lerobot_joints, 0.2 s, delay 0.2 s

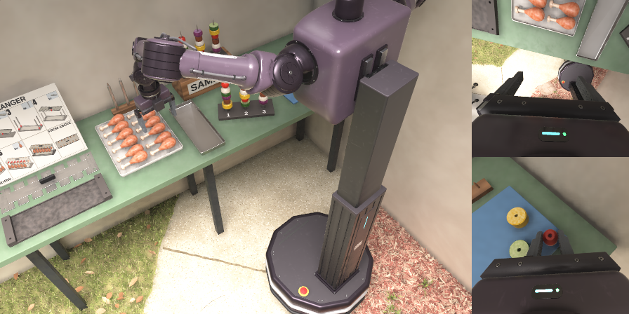R joints 53 71 -121 84 6 -43 -43, 402 -565 36, 48 -51 -71, -73 -68 0, 30. L joints -39 122 17 100 -60 20 121, 452 429 293, 0 0 -100, 0 -100 0, 110. Torso joints 946. Base. Camera -533 803 1245, 54 -37 -76, -63 -77 -7
{"right_j1.pos": 53.2, "right_j2.pos": 71.4, "right_j3.pos": -120.8, "right_j4.pos": 84.4, "right_j5.pos": 5.8, "right_j6.pos": -42.8, "right_j7.pos": -43.3, "right_grip.pos": 27, "left_j1.pos": -39.1, "left_j2.pos": 122.2, "left_j3.pos": 17.0, "left_j4.pos": 99.7, "left_j5.pos": -59.6, "left_j6.pos": 19.8, "left_j7.pos": 120.9, "left_grip.pos": 100, "t1.pos": 946.2, "forward.pos": 0.0, "left.pos": 0.0, "turn_left.pos": 0.0}

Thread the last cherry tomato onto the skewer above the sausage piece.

{"right_j1.pos": 57.6, "right_j2.pos": 78.2, "right_j3.pos": -118.3, "right_j4.pos": 99.7, "right_j5.pos": 3.4, "right_j6.pos": -50.1, "right_j7.pos": -50.2, "right_grip.pos": 22, "left_j1.pos": -39.2, "left_j2.pos": 122.3, "left_j3.pos": 17.0, "left_j4.pos": 99.6, "left_j5.pos": -59.5, "left_j6.pos": 19.9, "left_j7.pos": 120.8, "left_grip.pos": 100, "t1.pos": 946.2, "forward.pos": 0.0, "left.pos": 0.0, "turn_left.pos": 0.0}
